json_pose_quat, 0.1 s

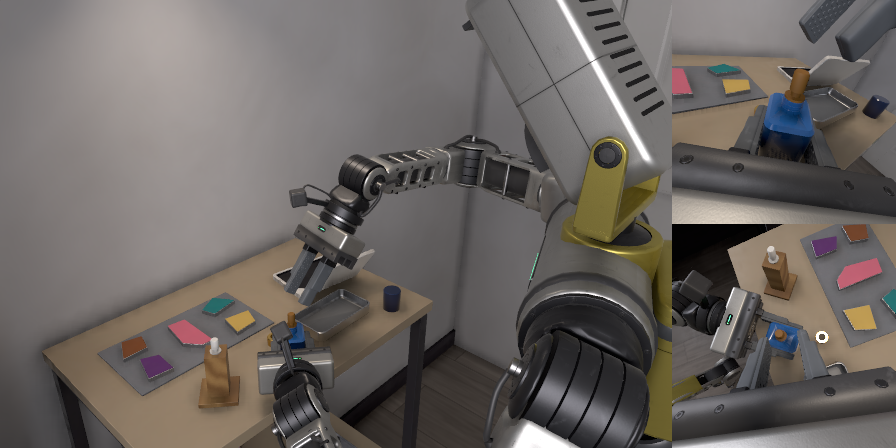R 458 -36 134, 29 51 -81, 88 -47 1, 32. L 470 -26 42, 54 -83 -17, -84 -54 0, 40. Base. Camera 76 648 627, 38 -82 -43, -91 -42 0
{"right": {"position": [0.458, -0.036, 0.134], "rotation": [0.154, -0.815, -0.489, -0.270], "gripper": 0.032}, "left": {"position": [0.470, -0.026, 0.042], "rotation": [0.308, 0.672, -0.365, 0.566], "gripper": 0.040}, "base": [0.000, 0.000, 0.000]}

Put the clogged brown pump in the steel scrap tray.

{"right": {"position": [0.457, -0.025, 0.115], "rotation": [0.159, -0.837, -0.410, -0.327]}, "left": {"gripper": 0.030}}
